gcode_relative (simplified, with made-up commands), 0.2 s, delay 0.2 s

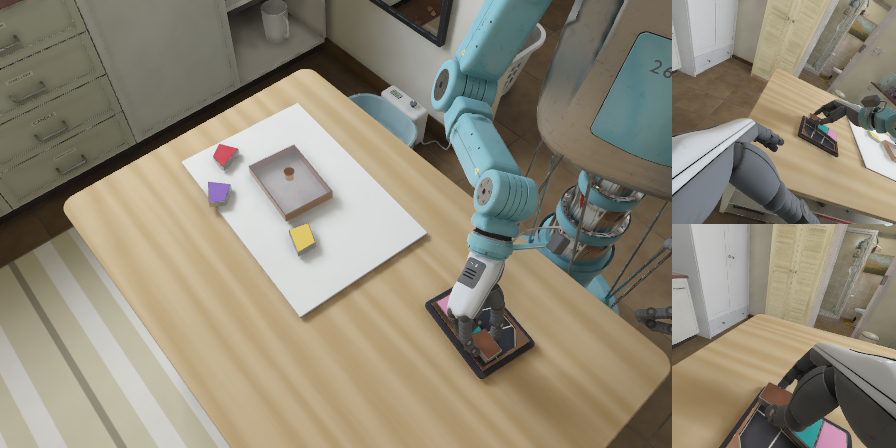R 485 -126 874, 22 45 -87, 90 -45 0, 15, tips 15 24 124, 15 65 126, 7 44 64. L 308 70 939, -21 -85 -49, -93 2 36, 96, tips 15 12 123, 21 -106 124, 4 -106 125. Base. Camera 879 -169 1667, -50 -26 -82, -46 89 0

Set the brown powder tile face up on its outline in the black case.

T1 G91 G1 X-2.0 Y-0.2 Z-3.0 A-0.3 B-0.4 C-2.0 S0.4
